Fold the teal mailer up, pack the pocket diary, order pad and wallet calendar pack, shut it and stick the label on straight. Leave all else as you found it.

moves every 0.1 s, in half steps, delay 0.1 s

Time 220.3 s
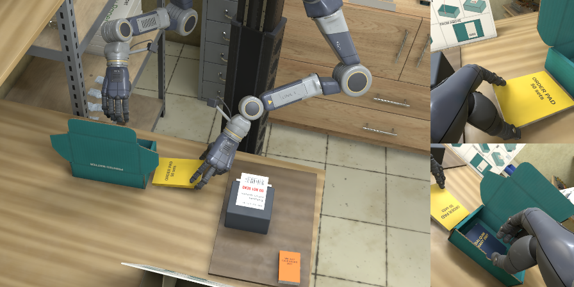C547 R453788547505598482501482402025t515527624i521567625m504567625r488567621l472569609e489769640 L506813518455589504520505598088t515505624i524410628m505393625r490457556l478458551e611757558

L456488506497496458500m501503500
L461496507497496460500
L464502505497498464500t500507499i500492498m501499499r500501504l500500502
L466502504496498466500t500509499i500488497m500498500l501502505
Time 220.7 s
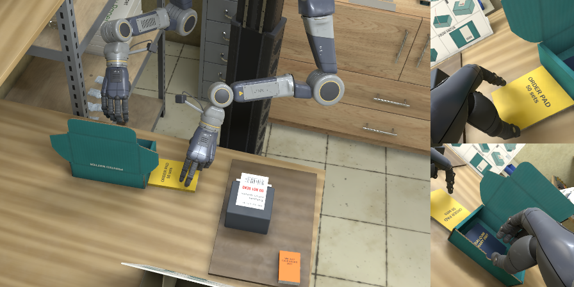C547 R452788547505598482501482402025t515527624i521567625m504567625r488567621l472569609e489769640 L498813519484599502519501598085t515503624i523410628m506396625r490458557l478458552e590761553

L468502502496496470500t500508499i500487497m500498500r500503504l501503504e417488464
L472502504497498476500t500504499i500489497r500501505l501502505
L484500504i500492498r500501505l500500503
Ll500500503
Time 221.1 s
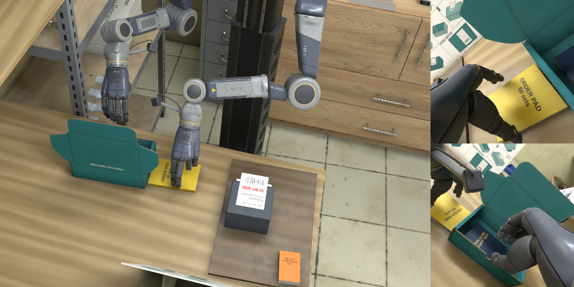C547 R452788547505598482501482402025t515527624i521567625m504567625r488567621l472569609e489769640 L493813519502600500517500598096t515511623i523397625m506394625r490460563l479461557e576759547

Lt500501500r500500502
L502498502500500500500r500500501
Lr500500501l500500501
hold
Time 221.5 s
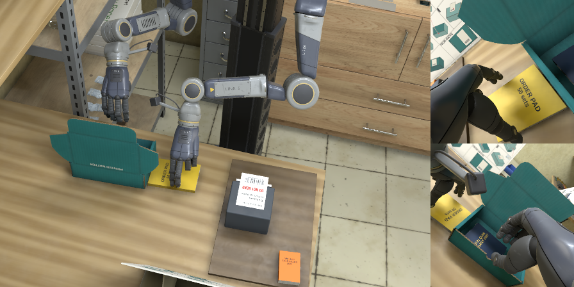C547 R453788547505598482501482402025t515527624i521567625m504567625r488567621l472569609e489769640 L493813519502600500517500598096t515512623i523395624m506394625r490460565l478461559e576759547

L498500500
L488508502498498496500
L478514501497496492500
L480520503499498494500
